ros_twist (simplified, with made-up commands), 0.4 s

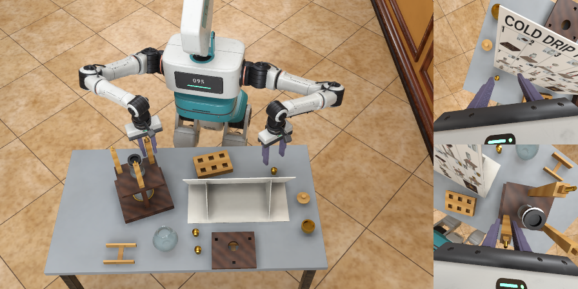R 455 -131 255, 0 1 -100, 56 -83 -1, 32. L 360 351 218, 4 4 -100, 70 -71 0, 67. Base. Camera 1436 384 1655, -60 -15 -79, -21 98 -2

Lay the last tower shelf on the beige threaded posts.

right_twist: {linear: {x: 0.000, y: 0.000, z: 0.007}, angular: {x: 0.00, y: 0.00, z: 0.00}}
right_gripper: {position: 0.032}
left_twist: {linear: {x: 0.000, y: 0.000, z: 0.000}, angular: {x: 0.00, y: 0.00, z: 0.00}}
left_gripper: {position: 0.067}
cmd_vel: {linear: {x: 0.000, y: 0.000}, angular: {z: 0.000}}
